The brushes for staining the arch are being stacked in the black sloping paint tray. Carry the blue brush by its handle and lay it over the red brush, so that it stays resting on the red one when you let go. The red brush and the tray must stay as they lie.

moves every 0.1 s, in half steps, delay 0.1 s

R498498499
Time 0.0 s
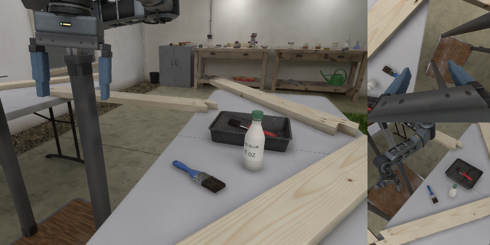C521 R451527351492599491401491490094e483478441

R498502499
R497514500e500516500
R497530500e500534500
R497544500e500546500
R498550499e500548500
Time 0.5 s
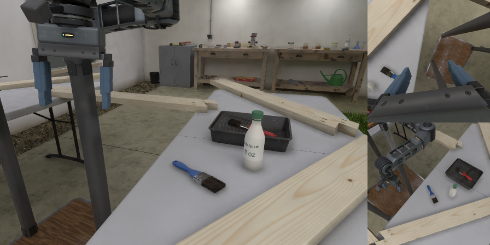C521 R451532351492599491401491490094e483482442

R498552499e500550500
R498546499e500548500
R497544500e500546500
R497542500e500544500
R498540499e500544500
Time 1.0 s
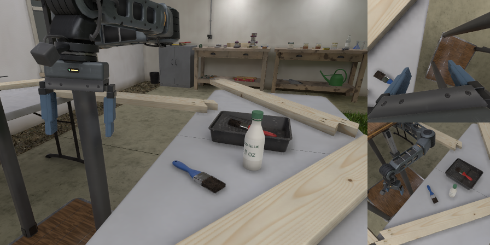C521 R450546351492599491401491490094e483495442

R498532499e498538499
R497520500e498528499
hold
hold
hold
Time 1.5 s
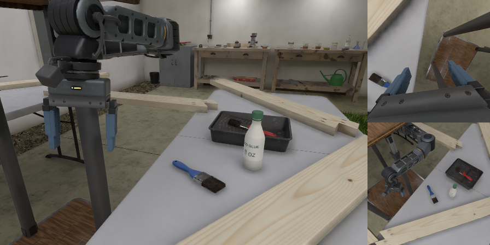C521 R450552351492599491401491490094e483503442

R498500499
hold
R500500503498498499500
R507502510496496499500
R520508527490490497494
R535514546484484495500
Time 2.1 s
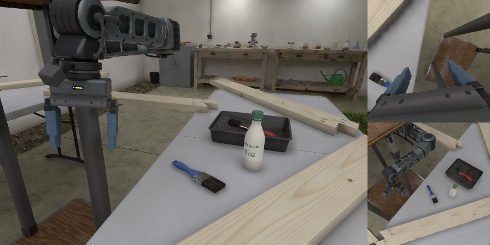C521 R451552352492599489401491489094e484503443

R545518563478480493483
R549520574476478492500
R552522581476478492471e534526625
R553524582477478490500e526534626
R553526582477478488476
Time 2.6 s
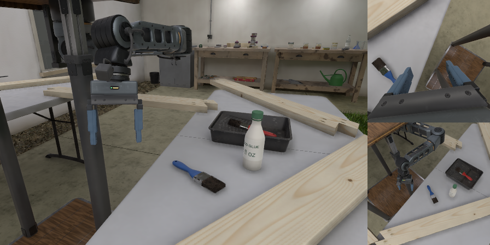C521 R463558369502595469404493472080e494508471

R555528581477478488500
R556530579478476486489
R557536577476476485500
R557542570476474482500
R557548560476472479500
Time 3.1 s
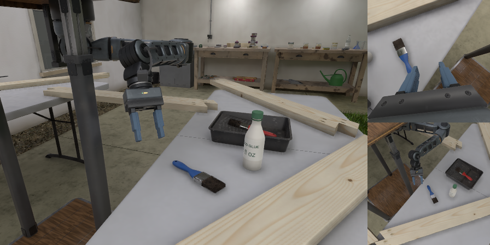C521 R479566391522585452412496453051e495519504

R549550544477472478500
R539548524480476480500
R528538509485480484500
R517526500491486488500
R508514496496492492500
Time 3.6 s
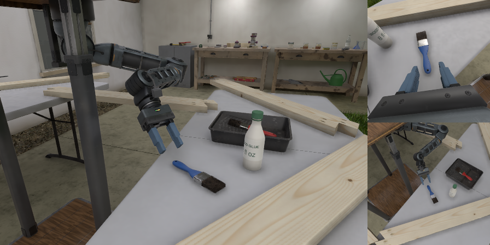C521 R491579401547568444424499435051e487540520

hold
hold
hold
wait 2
R497496498
hold
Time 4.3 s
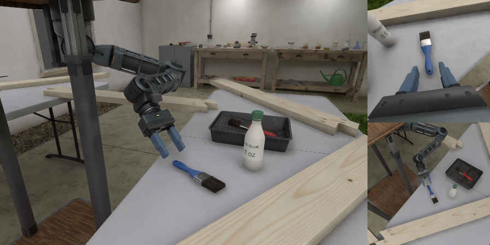C521 R492581401551566445427500432051e486544519

R500496497
hold
hold
R504506495
R513516490
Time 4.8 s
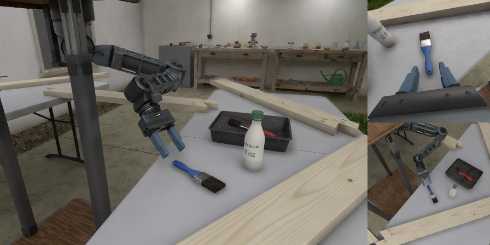C521 R492581400551566445426500432051e486544519

R518526483e500510490
R517528480500500500484e500512487
R514524485e498512489
R506514492e499506494
R501506496
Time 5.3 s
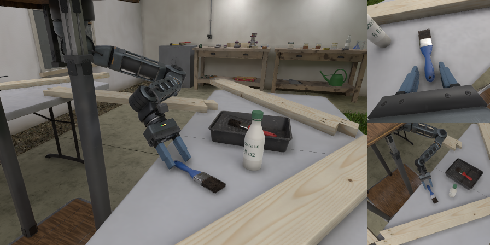C521 R497588397551566445427500432047e486547517

hold
hold
R498500499500500500465
hold
hold
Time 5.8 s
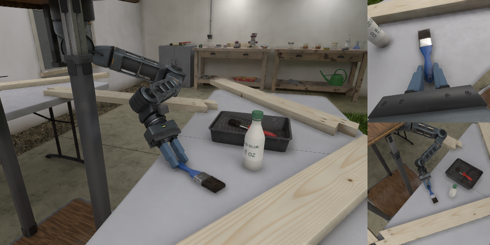C521 R497588396551565444427500432025e486547517

hold
R500496500
R498486503
R495472506
R492452514
R490436527e506458525
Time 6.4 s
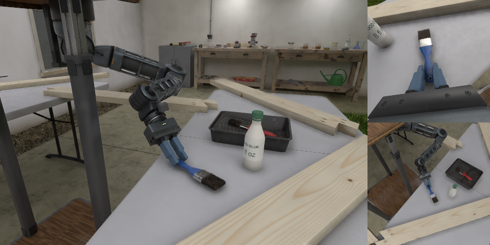C521 R497586397551566444427500432024e486546517

R493424542500502500500e502444544
R498422556500504503500e494438565
R504428565500506503500e483438580
R507438568500506503500
R508454553
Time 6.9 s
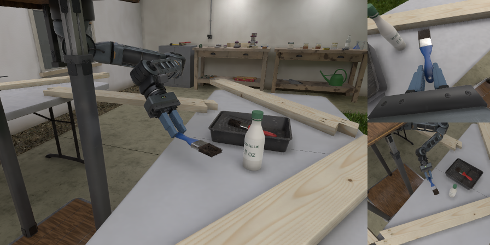C521 R496568410549567443425499434024e485532531

R506472532502502501500
R502486514
hold
R500498500
hold
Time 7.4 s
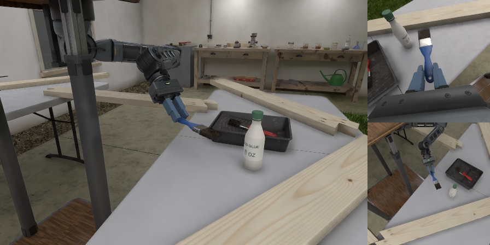C521 R497561418547568443423499436024e482525540

hold
hold
R502488511
R508478526499502502500
R519466549499506502500e464458558
R529458569500506503500
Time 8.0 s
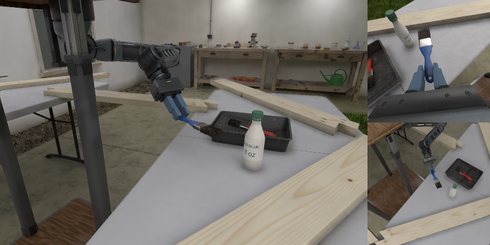C521 R498560421546568443423498436024e480524544

R539460581502508504500
R547468585501508506500
R555480586501508506500
R562490584502508504500
R567504580502508504500
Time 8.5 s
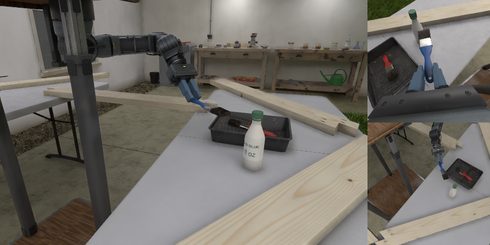C521 R509552441539570440419495442024e464510564

R569516574500508503500
R571528568502508501500
R573538562503508502500
R572546554502508504500
R568552543502508504500
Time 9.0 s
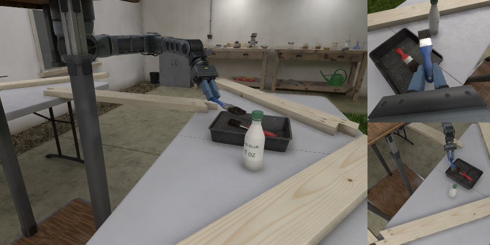C521 R528557461532572438415493448024e457512570

R556550532503506502500
R544542521
R530528513
R517516508
R506506502
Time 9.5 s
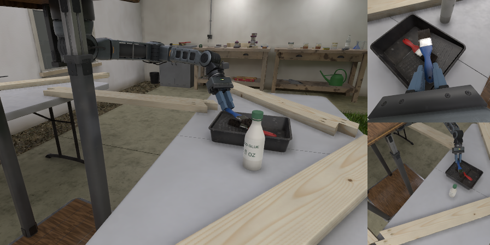C521 R543570469527573438413491452024e460522566

hold
hold
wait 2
R498496499500502500500
R500494500
hold
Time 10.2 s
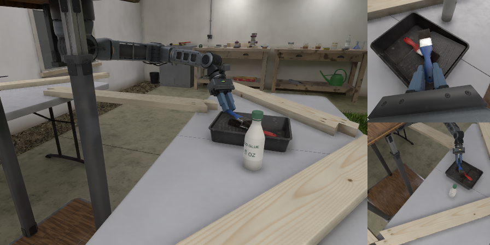C521 R544571470527574438412492452024e461523566

hold
hold
R500502497
R500510497500498500500
R498514496
R498514496
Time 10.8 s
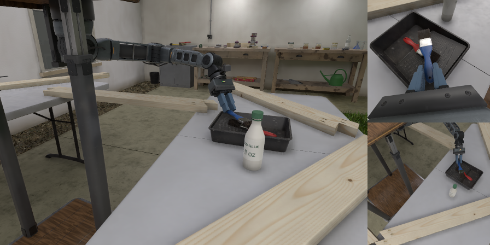C521 R544572469527574438413492452024e461524566

R500510497501500498500
R500506500
hold
hold
hold
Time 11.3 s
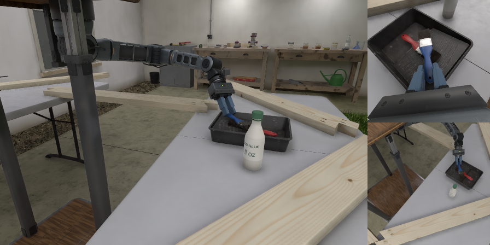C521 R544575469527574438413492452024e461525565

R498498499502500501516
hold
hold
R498496499
hold
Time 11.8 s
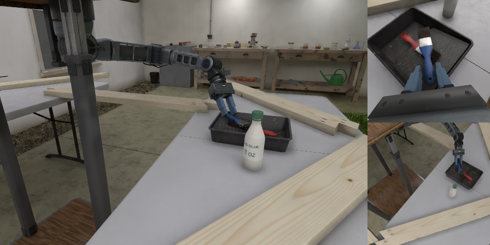C521 R544575469527574439413492452040e461525565

hold
hold
R498488499
R499476502500500500511
R495456506
R493440512500500500540
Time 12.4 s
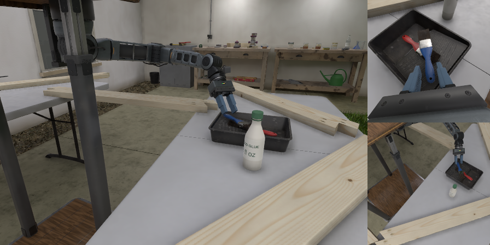C521 R544572469527574439413492452040e461524565

R488428523500500500540
R483424532500500500540
R483428537500500500540
R485440534500500500532
R486460525
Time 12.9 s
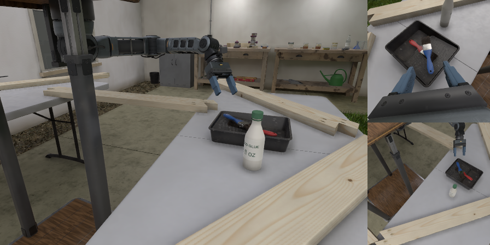C521 R540554477527574439413492452076e456514570

R491474516
R495488506
hold
hold
hold
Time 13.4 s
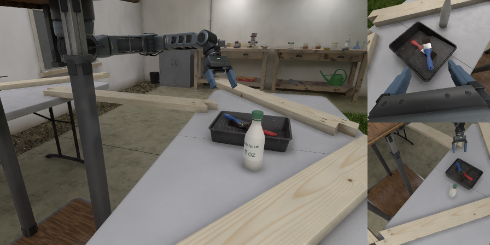C521 R539550480527574439413492452094e453512573

hold
hold
hold
hold
hold
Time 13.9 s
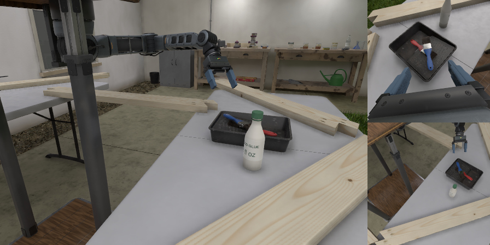C521 R539550480527574439413492452094e453512573

done
